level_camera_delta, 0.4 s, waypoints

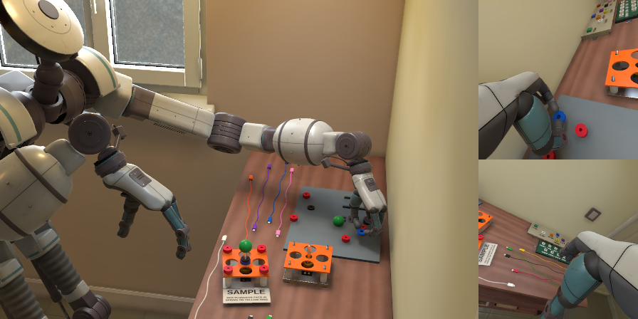R -170 741 1108, 0 100 0, 92 0 -40, 119, tips 21 -14 152, 30 130 154, 6 130 155. L 366 1012 1553, -7 100 -4, -54 0 84, 9, tips 25 -36 133, 26 -76 136, 9 -55 84. Base. Camera 1059, 0 45 89, 100 -1 0

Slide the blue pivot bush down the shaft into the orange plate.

R500500500 L439458453500497501491t500498499i501504498m500500499 B500500500
